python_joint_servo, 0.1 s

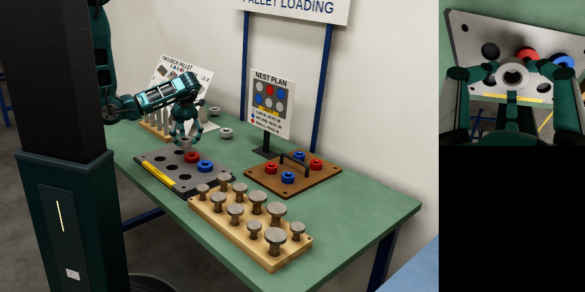R joints 45 -6 112 41 -98 105, 323 -140 917, 1 0 -100, -78 -63 -1, 48, tips 0 -31 152, 28 16 152, -28 16 152. Torso joints 816. Base. Camera -803 -680 1511, 84 30 -45, 35 -94 1
arm.servo_j([0.782, -0.097, 1.954, 0.709, -1.719, 1.835])
arm.gripper.move(0.048)
arm.move_thumb(0.000, -0.031, 0.152)
arm.move_index(0.028, 0.016, 0.152)
arm.move_middle(-0.028, 0.016, 0.152)
torso.move(0.816)
base.move(0.000, 0.000, 0.000)

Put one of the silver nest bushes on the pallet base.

arm.servo_j([0.900, -0.203, 2.037, 0.721, -1.807, 1.705])
arm.gripper.move(0.033)
arm.move_thumb(0.000, -0.009, 0.143)
arm.move_index(0.000, 0.000, 0.137)
arm.move_middle(0.000, 0.000, 0.138)
